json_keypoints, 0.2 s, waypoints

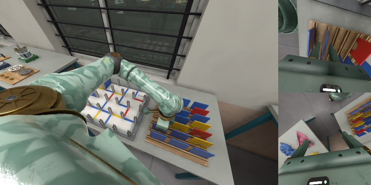R 404 -412 460, 0 0 -100, 0 100 0, 110. L 367 101 90, -1 0 -100, 95 33 -1, 28. Base. Head 41 48. Camera 132 51 591, 51 44 -74, 65 -76 0
{"right": {"points": [404.0, -412.5, 580.5, 403.5, -477.4, 460.4, 403.6, -347.4, 460.5]}, "left": {"points": [367.9, 100.8, 210.3, 389.7, 109.2, 90.1, 344.2, 93.5, 90.4]}, "base": [0.0, 0.0, 0.000], "head": [0.708, 0.831]}

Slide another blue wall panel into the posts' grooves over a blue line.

{"right": {"points": [403.1, -411.7, 579.9, 403.0, -476.7, 459.9, 403.1, -346.7, 459.9]}, "left": {"points": [366.9, 100.8, 193.9, 382.5, 106.9, 73.8, 350.2, 95.7, 73.9]}, "base": [0.1, 0.0, -0.001], "head": [0.696, 0.832]}
